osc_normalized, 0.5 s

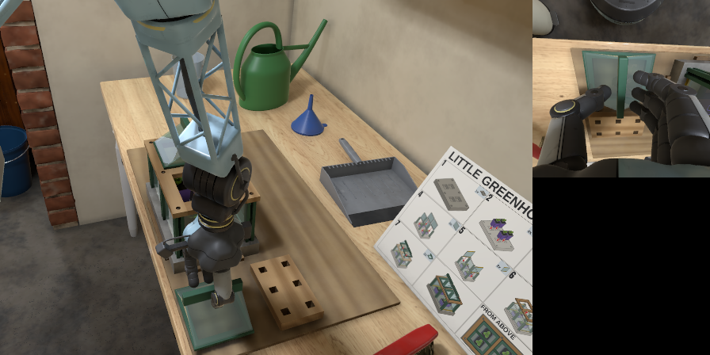R 509 -58 94, 0 8 -100, -2 100 8, 35, tips 0 -30 176, 30 28 178, 0 28 178, -30 28 178. Base. Camera 339 -653 787, 33 75 -57, 93 -36 6

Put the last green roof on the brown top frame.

[0.000, 0.002, -0.050, 0.000, 0.000, 0.000, 0.69, 0.000, 0.036, -0.008, 0.000, -0.029, -0.005, 0.000, -0.031, -0.005, 0.000, -0.030, -0.005, 0.000, 0.000, 0.000]
